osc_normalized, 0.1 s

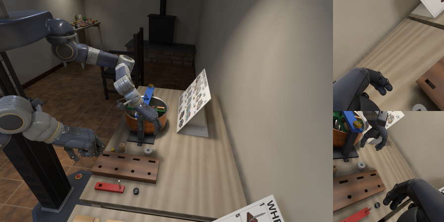R 359 -202 245, 0 0 -100, 82 57 1, 44, tips 14 17 124, 24 76 125, 6 76 125, -10 40 66, -22 39 59. L 508 60 149, 0 0 -100, -99 13 0, 60, tips 15 -9 125, 23 -84 126, 7 -84 125, -10 -40 66, -21 -39 60. Base. Camera 634 -543 696, -6 82 -57, 99 12 7

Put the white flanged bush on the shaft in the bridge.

[0.000, 0.000, 0.000, 0.000, 0.000, 0.000, 0.08, 0.000, 0.000, 0.000, 0.000, 0.000, 0.000, 0.000, 0.000, 0.000, 0.000, 0.000, 0.000, 0.000, 0.000, 0.000, 0.006, -0.024, -0.131, 0.000, 0.004, 0.109, -0.25, 0.000, 0.000, 0.000, 0.000, 0.000, 0.000, 0.000, 0.000, 0.000, 0.000, 0.000, 0.000, 0.000, 0.000, 0.000, 0.000, 0.000, 0.000]
